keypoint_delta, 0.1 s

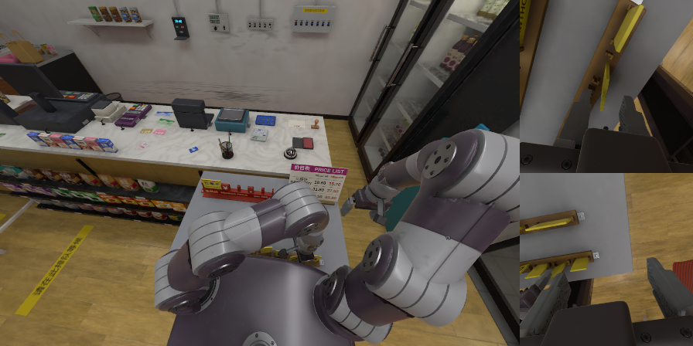R 361 589 288, 0 100 1, 99 0 -11, 94. L 162 787 195, -1 100 0, 15 0 -99, 36. Base. Camera 914, 0 78 63, 100 0 0

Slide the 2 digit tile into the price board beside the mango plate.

R499500501 L500505501502501499502501499 B500500500
